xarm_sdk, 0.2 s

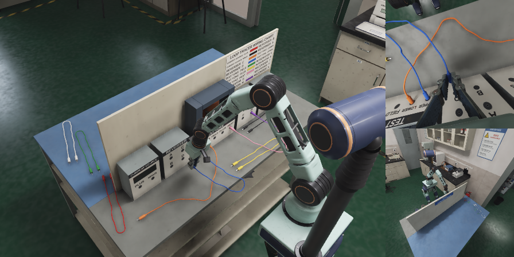R 535 83 906, 21 -1 -98, 4 100 0, 11. Base. Camera -171 751 2096, 52 -49 -70, -68 -73 0
arm.set_servo_cartesian([535.4, 83.5, 906.3, 179.9, 11.9, 178.0])
arm.set_gripper_position(68)
base.move(0.0, 0.0, 0.0)

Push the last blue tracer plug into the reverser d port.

arm.set_servo_cartesian([551.7, 84.7, 900.3, 179.6, 12.1, 178.2])
arm.set_gripper_position(0)
